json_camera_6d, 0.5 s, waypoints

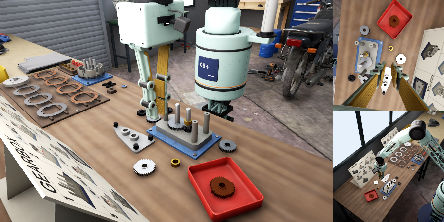R -25 -9 565, 2 87 48, -66 38 -65, 20. Base. Camera 1245, -3 -86 -50
{"arm": {"position": [-0.025, -0.009, 0.565], "rotation": [0.750, 0.306, -0.586, -0.661, 0.376, -0.650], "gripper": 0.020}, "base": [0.000, 0.000, 0.000]}

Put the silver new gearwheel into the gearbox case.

{"arm": {"position": [-0.038, 0.019, 0.554], "rotation": [0.747, 0.312, -0.587, -0.664, 0.396, -0.634], "gripper": 0.040}, "base": [0.000, 0.000, 0.000]}
